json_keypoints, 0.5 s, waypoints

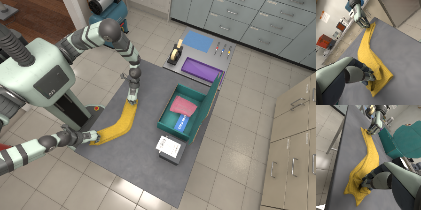R 376 -96 25, 0 1 -100, 59 81 1, 0, tips 11 35 106, 16 45 106, 4 45 106, -11 39 102. L 419 207 23, 0 0 -100, -36 93 0, 0, tips 13 -37 105, 18 -48 107, 3 -47 106, -11 -39 102. Base. Camera 758 -142 929, -18 41 -89, 86 50 5
{"right": {"points": [375.5, -97.0, 144.7, 369.6, -104.0, 24.6, 381.4, -87.8, 24.8], "thumb": [11.4, 35.0, 105.6], "index": [16.3, 45.1, 106.2], "middle": [3.6, 44.9, 105.7], "ring": [-10.9, 39.1, 101.8]}, "left": {"points": [418.8, 207.2, 142.6, 415.7, 216.2, 22.5, 422.9, 197.5, 22.6], "thumb": [13.0, -36.9, 105.1], "index": [17.8, -48.0, 106.6], "middle": [3.4, -46.6, 106.1], "ring": [-10.7, -39.1, 102.4]}, "base": [0.0, 0.0, 0.000]}

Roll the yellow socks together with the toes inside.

{"right": {"points": [376.2, -96.2, 144.0, 361.7, -115.0, 23.9, 390.4, -76.5, 24.0], "thumb": [12.8, 19.1, 104.3], "index": [17.6, 59.6, 104.9], "middle": [3.5, 58.4, 105.2], "ring": [-10.4, 59.2, 101.6]}, "left": {"points": [418.9, 207.5, 141.7, 410.8, 229.4, 21.6, 427.9, 185.0, 21.7], "thumb": [12.1, -19.4, 104.0], "index": [17.7, -58.6, 105.6], "middle": [3.3, -59.0, 105.7], "ring": [-10.5, -58.9, 102.5]}, "base": [0.2, 0.3, 0.000]}
